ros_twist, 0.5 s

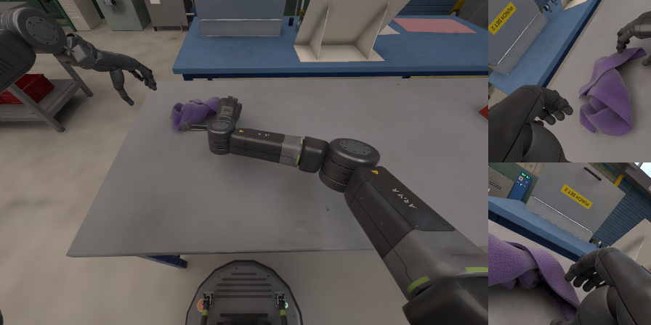R 669 71 34, 60 6 -80, 80 -16 59, 54, tips 15 13 124, 21 81 126, 4 81 125, -13 82 122, -27 84 109. L 628 314 152, 7 -5 -100, -82 56 -8, 68, tips 15 -5 125, 21 -88 125, 4 -89 125, -12 -89 122, -27 -87 110. Base. Head 0 46. Camera 148 2 464, 58 0 -82, 0 -100 0

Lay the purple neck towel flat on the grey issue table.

right_twist: {linear: {x: 0.057, y: 0.001, z: -0.001}, angular: {x: 0.00, y: 0.00, z: 0.00}}
right_gripper: {position: 0.055}
right_thumb: {thumb_x: 0.000, thumb_y: 0.000, thumb_z: 0.000}
right_index: {index_x: 0.000, index_y: 0.000, index_z: 0.000}
right_middle: {middle_x: 0.000, middle_y: 0.000, middle_z: 0.000}
right_ring: {ring_x: 0.000, ring_y: 0.000, ring_z: 0.000}
right_little: {little_x: 0.000, little_y: 0.000, little_z: 0.000}
left_twist: {linear: {x: 0.000, y: 0.000, z: 0.000}, angular: {x: 0.00, y: 0.00, z: 0.00}}
left_gripper: {position: 0.068}
left_thumb: {thumb_x: 0.000, thumb_y: 0.000, thumb_z: 0.000}
left_index: {index_x: 0.000, index_y: 0.000, index_z: 0.000}
left_middle: {middle_x: 0.000, middle_y: 0.000, middle_z: 0.000}
left_ring: {ring_x: 0.000, ring_y: 0.000, ring_z: 0.000}
left_little: {little_x: 0.000, little_y: 0.000, little_z: 0.000}
cmd_vel: {linear: {x: 0.000, y: 0.000}, angular: {z: 0.000}}
head: {pan: 0.00, tilt: 0.00}
